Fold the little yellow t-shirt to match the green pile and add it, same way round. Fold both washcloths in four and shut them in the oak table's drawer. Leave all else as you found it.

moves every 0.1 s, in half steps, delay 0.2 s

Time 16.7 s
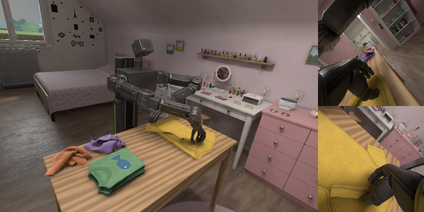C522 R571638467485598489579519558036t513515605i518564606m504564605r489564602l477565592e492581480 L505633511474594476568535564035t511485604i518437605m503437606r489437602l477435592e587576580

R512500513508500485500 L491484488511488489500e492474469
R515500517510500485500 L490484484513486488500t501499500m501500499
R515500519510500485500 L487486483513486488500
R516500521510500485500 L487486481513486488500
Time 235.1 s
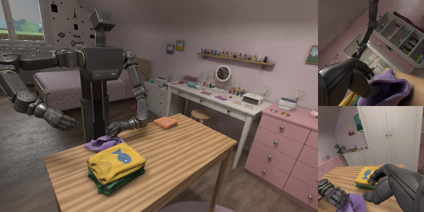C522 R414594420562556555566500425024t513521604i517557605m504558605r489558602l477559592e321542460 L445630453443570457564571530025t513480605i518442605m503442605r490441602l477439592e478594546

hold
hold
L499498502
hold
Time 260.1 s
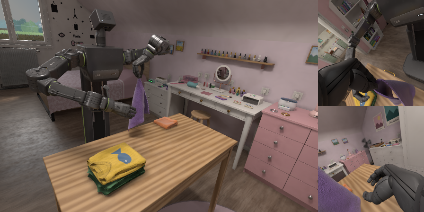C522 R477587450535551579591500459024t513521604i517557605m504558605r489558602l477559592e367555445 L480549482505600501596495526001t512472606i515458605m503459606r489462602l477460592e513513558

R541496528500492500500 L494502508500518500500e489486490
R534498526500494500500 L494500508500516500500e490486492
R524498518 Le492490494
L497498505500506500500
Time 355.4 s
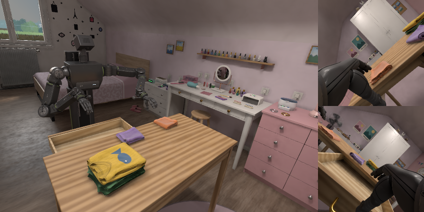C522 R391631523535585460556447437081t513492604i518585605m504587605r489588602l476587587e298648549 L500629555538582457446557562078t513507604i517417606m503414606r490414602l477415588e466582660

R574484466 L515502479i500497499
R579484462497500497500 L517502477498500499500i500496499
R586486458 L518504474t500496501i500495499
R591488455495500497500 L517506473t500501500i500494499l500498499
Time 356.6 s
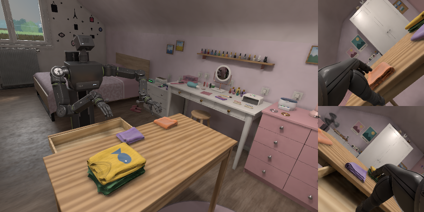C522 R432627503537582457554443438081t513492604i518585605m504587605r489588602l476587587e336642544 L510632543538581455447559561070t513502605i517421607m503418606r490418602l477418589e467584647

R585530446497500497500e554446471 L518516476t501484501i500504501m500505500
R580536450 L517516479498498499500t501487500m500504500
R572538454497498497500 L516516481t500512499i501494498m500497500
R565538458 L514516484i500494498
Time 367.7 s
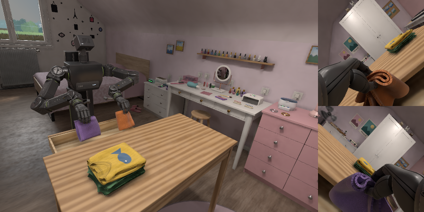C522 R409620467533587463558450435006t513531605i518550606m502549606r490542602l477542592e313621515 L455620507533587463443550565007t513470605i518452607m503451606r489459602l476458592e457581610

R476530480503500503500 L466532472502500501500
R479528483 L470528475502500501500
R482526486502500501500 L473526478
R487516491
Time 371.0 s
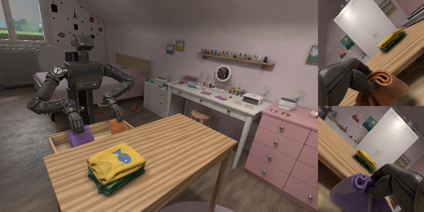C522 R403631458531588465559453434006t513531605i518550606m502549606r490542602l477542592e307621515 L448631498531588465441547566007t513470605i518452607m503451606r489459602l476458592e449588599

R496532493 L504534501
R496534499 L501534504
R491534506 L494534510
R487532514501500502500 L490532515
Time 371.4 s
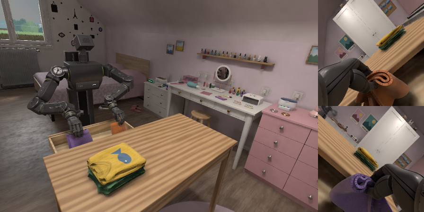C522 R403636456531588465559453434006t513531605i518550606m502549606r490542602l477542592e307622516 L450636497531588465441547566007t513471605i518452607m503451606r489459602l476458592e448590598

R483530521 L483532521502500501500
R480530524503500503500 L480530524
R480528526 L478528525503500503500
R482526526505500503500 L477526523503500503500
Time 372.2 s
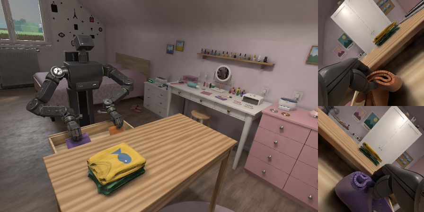C522 R398646461530590467559456433006t513531605i518550606m502549606r490542602l477542592e302627520 L445646502530590467441545567007t513471605i518452607m503451606r489459602l476458592e448596600

R489512522503500503500 L481514515503500503500
R491512519 L483512515503500503500
hold
hold
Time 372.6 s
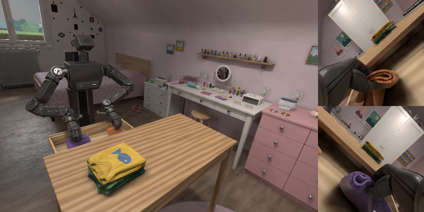C522 R396649464528591469560458432006t513531605i518550606m502549606r490542602l477542592e300627521 L442649505528591469440542568007t513471605i518452607m503451606r489460602l476458592e448596600

hold
L499498502
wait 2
R500502506502500501500 L497502503
R499506511 L492506502502500501500
R500512515503500503500 L488512503503500503500
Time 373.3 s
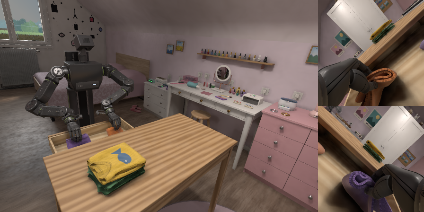C522 R395650466527591470561459432006t513531605i518550606m502549606r490542602l477542592e299628522 L440651506527591470439541568007t513471605i518452607m503451606r489460602l476458592e448597600

R498516517503500505500 L485516504505500505500
R501518518505500505500 L485518504505500505500
R501520520506500507500 L482520503505500505500
R503522520506500507500 L482522501505500505500
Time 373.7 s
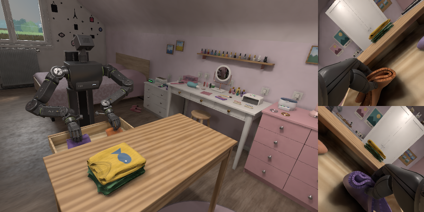C522 R395652467526592471561461431006t513531605i518550606m502549606r490542602l477542592e299628522 L439652506526592471439539569007t513471605i518452607m503451606r489460602l476458592e447598600

R503522520506500507500 L482522501506500507500
R505522517505500505500 L485522500506500507500
R506520515505500505500 L487522499505500505500
R506520515505500505500 L487520497505500505500
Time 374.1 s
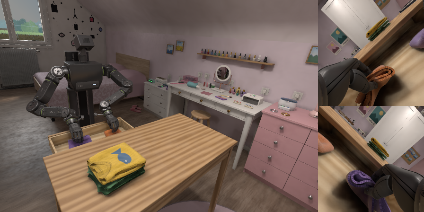C522 R396656470523594474562465430006t513531605i518550606m502548606r490542602l477542592e299629523 L436656506523594474438535570007t513471605i518452607m503451605r489460602l476458592e445600599

R506518513 L487518497
R505514511503500503500 L491514498503500503500
R505512509503500503500 L494512500503500503500e491500490
Rm501493497
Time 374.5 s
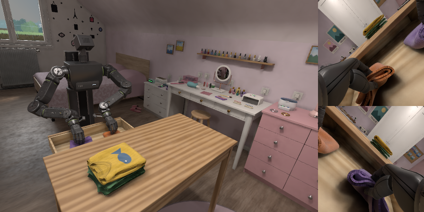C522 R396659472521595477563469429006t513530605i518550606m502548606r490542602l477542592e301630523 L434659505521595477437531571007t513471605i518452606m503452605r489460602l476458592e443601597

R501504504 L498504501
hold
hold
hold
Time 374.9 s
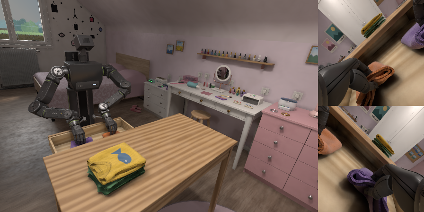C522 R397661473519596478564471429006t513530605i518550606m503548606r490542602l477542592e302631524 L433661505520596478437529572006t513471605i518452606m503452605r489460601l476458592e442601596

Ri499488496
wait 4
Rt502519493i500489496 Li499512495
R499498502502500501500t501508497i500498499m500502499r499507501l497508502 L499498502502500501500t500490497i499503499m500498500r499492502l498492502
R499498504503500503500t500488501i500514501m500517501r499520502l497520503 L499498502503500503500t500511500i500485500m500487501r498478503l498479502
R499498504505500505500t500474500i500524500m501527500r499529501l499530500 L499498502505500505500t499525500i499477500m500477501r498466501l499470500
R499498504505500505500t500471499i500523499m501524499r500528499l501524498 L499498504505500505500t500528499i500473498m501478500r501475500l502472497
R499496504505500505500i500517498m501515498r501518498l502515497 L499498504505500505500l503484497
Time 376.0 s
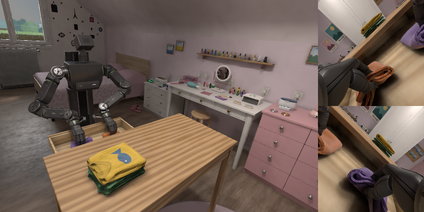C522 R397661473519596479564472428011t513529605i518553606m503552606r489548603l474550594e302631523 L433661505519596479437528572011t513472605i518449607m503448606r488453603l475451594e442601596

R497496505505500505500t500491499i500507499m500506499l502510497 L497496505505500505500t500509499i500491499m500491499r502492498l502493498
R497494505506500507500l501507498 L497496505506500507500i500498500
R497494505506500507500r500501500 L497496505506500507500r500496499l500498500
R497494505508500506500 L497496505506500507500t500499500
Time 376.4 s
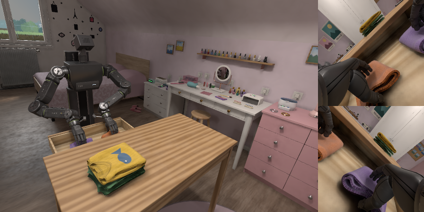C522 R396661474516597482564476428062t513501604i518576605m504576605r489576602l476574592e302630523 L433661505517597482436525573061t513498605i518423605m504426606r489427603l477424591e442601596

R497496505508500506500t500501500 L497496505508500506500l500498499
R497496505508500506500 L497494505508500506500
R497494505506500507500 L497494505508500506500l500498499
R497494505506500507500 L497494505506500507500
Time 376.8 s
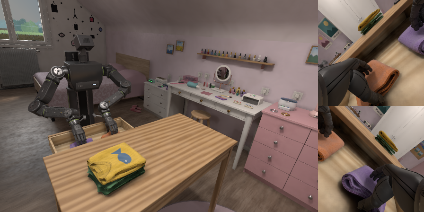C522 R396661474513598486565481427063t513501605i518577605m503577605r489577602l477578591e303629522 L432661506513598485435520573062t512498605i518423605m503423606r489423602l477424591e442600596

R497494505506500507500 L498494507506500507500
R497494505506500507500 L498494507506500507500
R499494504505500505500 L497492505505500505500
R499492504505500505500 L497494505505500505500
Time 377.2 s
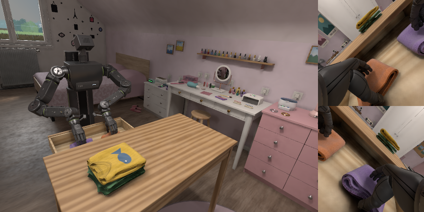C522 R395660475510599489566486426062t513502605i518577605m503577605r489577602l477578591e304628521 L431660507510599489434514574062t512498605i518423605m503423606r489423602l478425591e443599596

R499494504 L499494502
R497494505503500503500 L499496504503500503500
hold
hold
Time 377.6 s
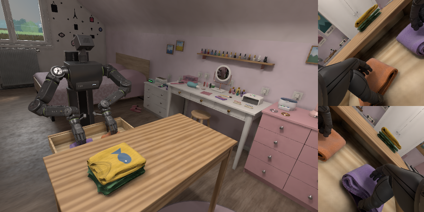C522 R395659475507599492566490426062t513502605i518577605m503577605r489577602l477578591e305627520 L431660507507599492434510575062t512498605i518423605m503423606r489423602l478425592e443599596

hold
L499498502
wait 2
R501490502 L499490502
R501480502 L499482504
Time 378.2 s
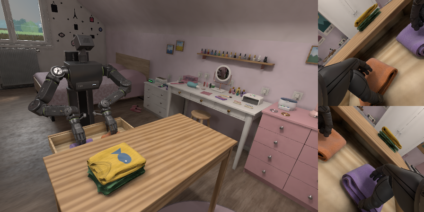C522 R395659476506600493566491426062t513502605i518577605m503577605r489577602l477578591e305627520 L431659507506600493434509575062t512498605i518423605m503423606r489423602l478425592e443598596

R499468502 L499472504
R499462504 L498466507
R497456505 L500458508
R497452505 L500452508e511472501
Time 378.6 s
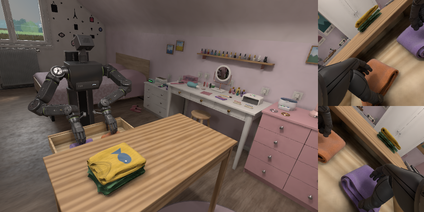C522 R395656476506600493566491426062t513502605i518577605m503577605r489577602l477578591e305626519 L431657508506600493434509575062t512498605i518423605m503423606r489423602l478425592e443597596

R496448507 L503444512e513468503
R494444508e498478484 L504440514e516460506
R493440514499500498500e490470478 L511430524e525444514
R491438519497500497500e483462476 L518424535e533422522
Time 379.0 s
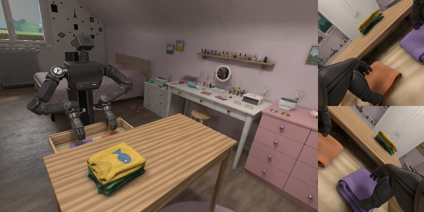C522 R394649476506600493566491426062t513502605i518577605m503577605r489577602l477578591e305624518 L431649509506600493434509575062t512498605i518423605m503423606r489423602l478425592e445594597

R488438526e476456473 L528418548e538404535
R486440533495500495500e473454476 L535416559e540396547
R485444535495500495500e471454479 L541420566e538410556
R483450538495500495500e470454481 L541428566
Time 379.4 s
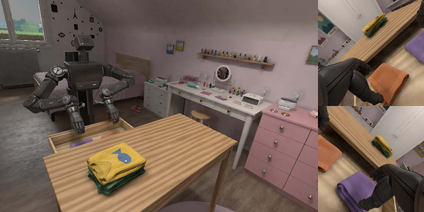C522 R393640479508599491566489426062t513502605i518577605m503577605r489577602l477578591e302619514 L434638514506600493434510575062t512498605i518423605m503423606r489423602l478425592e450583600

R484458540495500495500e471456483 L542436563
R482464542495500495500e471458485 L541444559e529454561
R483470544495500495500e472460489 L539452554e520450559
R483474544495500495500e475462490 L538458550e517456554
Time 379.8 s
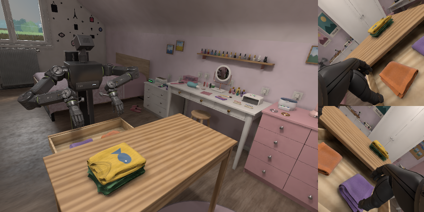C522 R390632484510599488565484426062t513502605i518577605m503577605r489577602l477578591e297612511 L440627523506600493434510575062t512498605i518423605m503423606r489423602l478425592e456571609

R484478540e477468492 L532466543
R487484535497500497500e484476494 L531472537
R490490523e489486497 L521482525
hold
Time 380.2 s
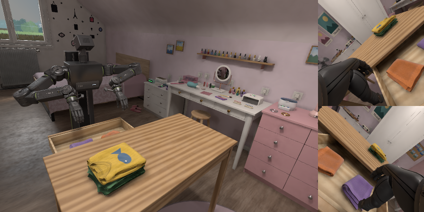C522 R388628491513598485565480427062t513502605i518577605m503577605r489577602l477578591e293605509 L446620531506600493434509575062t512498605i518423605m503423606r489423602l478425592e460564618

hold
hold
hold
R497500513495500497500t500506500i500495500m500494500r500494500l500495501
R495502526492500494500t500511500i500489500m500489500r500489500l500490501
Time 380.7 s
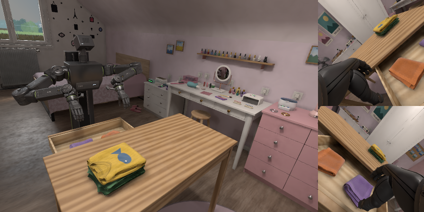C522 R387627493514598485565480427062t513502605i518577605m503577605r489577602l477578591e291604509 L448619533506600493434509575062t512498605i518423605m503423606r489423602l478425592e461563622

R491506538489500490500t500512500i500489500m500488500r500488500l500488501
R489510544489500489500t499511500i500489500m500489500r500489500l500490500
R488514549486500487500t500503500i500499500m500499500r500495500l500496500
R487518553486500485500t500508499i500496499m500498499r500496500l500497500
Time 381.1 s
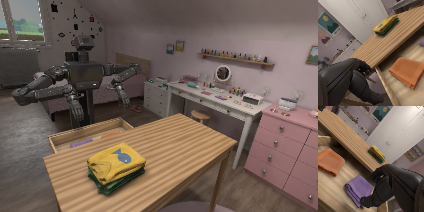C522 R387628495516597482564476427045t513511605i518568606m503568605r489568602l477569592e290604510 L448619533506600493434509575062t512498605i518423605m503423606r489423602l478425592e461563622

R488522555484500486500t500501500i500497500m500497500
R487524557481500484500t500502500m500498500r500499500
R487528557481500484500t500507499i500494500m500496500
R489532559481500482500t500501500i500499500m500499500
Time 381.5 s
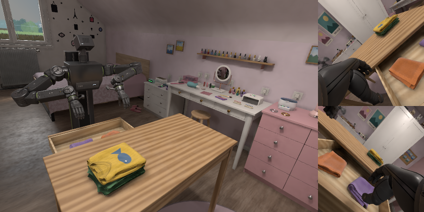C522 R385630503523594474562465429032t513518604i518562605m503563605r489561602l477563592e287608512 L448619533506600493434509575062t512498605i518423605m503423606r489423602l478425592e461563622

R488536557481500482500t500499500
R490540556478500481500i500502500
R492546556480498480500t500498500e487556543
R494554553480498480500e483568559
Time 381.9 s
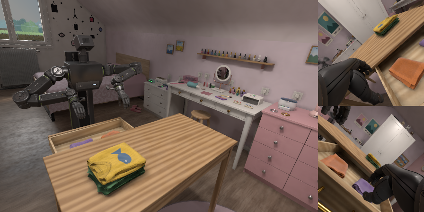C522 R384635511531588464558453434027t513520604i518559605m503561605r489561602l477563592e285614516 L448619533506600493434509575062t512498605i518423605m503423606r489423602l478425592e461563622

R495562551481500482500e478576572
R494566547481500484500e475578583 L499498502
R494564539481500484500e475568583
R496560530481500484500e477556575
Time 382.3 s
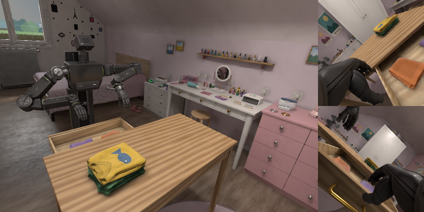C522 R383643519540580455553440440030t513518604i518560605m503561605r489561602l477563592e282624524 L448619533506600493434509575062t512498605i518423605m503423606r489423602l478425592e461563622

R498552517e485538554
R502544508492500494500
R508536498
R512530491
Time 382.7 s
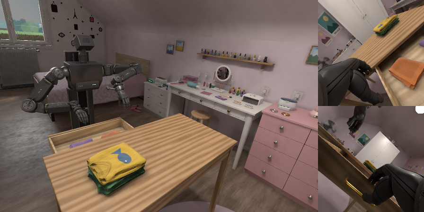C522 R383652524546572448548431446030t513518604i518560605m503561605r489561602l477563592e279633536 L448619533506600493434509575062t512498605i518423605m503423606r489423602l478425592e461563622

R515526486
R516522481
R516516481
R514512482
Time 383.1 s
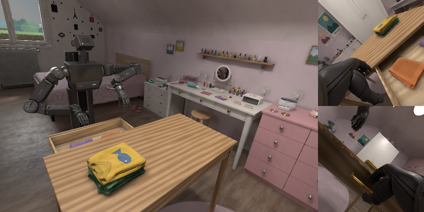C522 R384658523547571447547429447030t513518604i518560605m503561605r489561602l477563592e280635538 L448619533506600493434509575062t512498605i518423605m503423606r489423602l478425592e461563622

R509508487
hold
hold
hold
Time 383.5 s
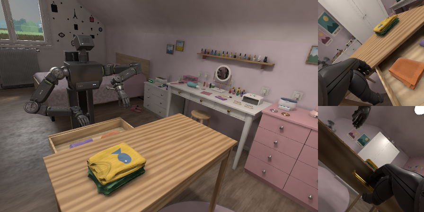C522 R387660520547571447547429447030t513518604i518560605m503561605r489561602l477563592e282636538 L448619533506600493434509575062t512498605i518423605m503423606r489423602l478425592e461563622

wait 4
R498500501
hold
hold
hold
Rt500502500i500497500m500497500r500497500l500498500
Rt500504500i500495500m500495500r500495500l500495500
Rt500504500m500495500r500495500
Rt500504500i500495500m500495500r500495500l500495500
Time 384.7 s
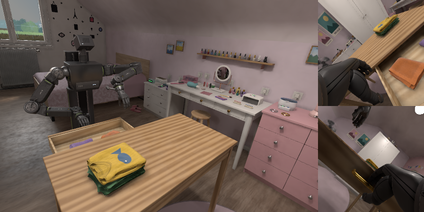C522 R387661519547571447547429447029t513518604i518560605m503560605r489561602l477563592e282636538 L448619533506600493434509575062t512498605i518423605m503423606r489423602l478425592e461563622

Rt500503500i500495500m500495500r500495500l500495500
Rt500503500i500495500m500495500r500495500l500495500
Rt500503500i500495500m500495500r500495500l500495500
Rt500504500i500495500m500495500r500495500l500495500
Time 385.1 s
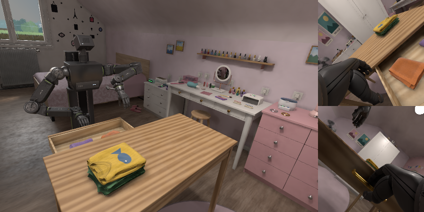C522 R387661519547571447547429447018t513523604i518554605m503554605r489554602l477557592e282636538 L448619533506600493434509575062t512498605i518423605m503423606r489423602l478425592e461563622

Rt500504500i500495500m500495500r500494500l500495500
Rt500504500i500499499m500500499r500500499l500494500
Rt500504500i500500499l500494500
Rt500504500m500501499l500495500
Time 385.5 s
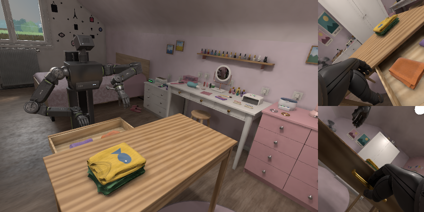C522 R387661519547571447547429447010t513527604i518549606m503549606r489550603l477550592e282636538 L448619533506600493434509575062t512498605i518423605m503423606r489423602l478425592e461562622

Rt500504500
Rt500504500i500500501l500499500
Rt500503499i500498500l500501499
Rt501513495i499492497m500496498r501499500
Rt502522490i499488495m500493497r501497499
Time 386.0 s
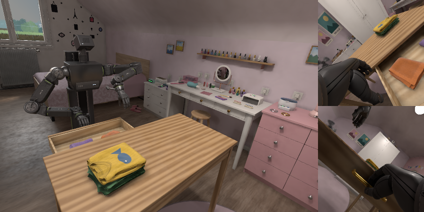C522 R387661519547571447547429447007t513531605i518551606m503551605r489551602l477545592e282636538 L448619533506600493434509575062t512498605i518423605m503423606r489423602l478425592e461562622

Rt503524488i499487494m500492496
Rr500496499l500499500
Rm501493497
Rl501498500
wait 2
R503496497
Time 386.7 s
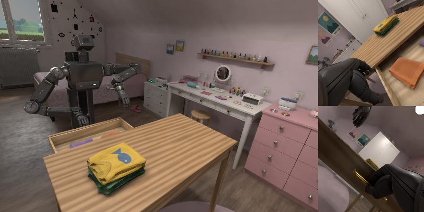C522 R387661519546571447547430447002t513534604i517548605m504549605r489550602l477546592e282636538 L448619533506600493434509575062t512498605i518423605m503423606r489423602l478425592e461562622

R508496492
R515496486
R520496480i500490496m500495498r500497499l500498499
R524494475t503524488i500494498m500498499
R527492470t503523489i500494498m500499500
